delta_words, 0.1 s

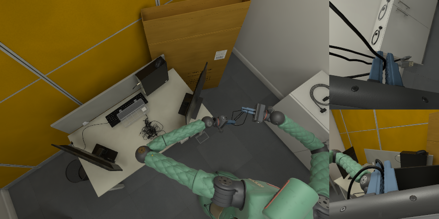R 400 1230 411, -96 -3 29, 29 -8 95, 3. L 390 1460 388, 95 30 6, -28 92 -28, 7. Camera 1830, -8 94 33, 100 8 0

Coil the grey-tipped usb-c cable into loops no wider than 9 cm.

R right 0 close 3 L up 6 away 1 close 5
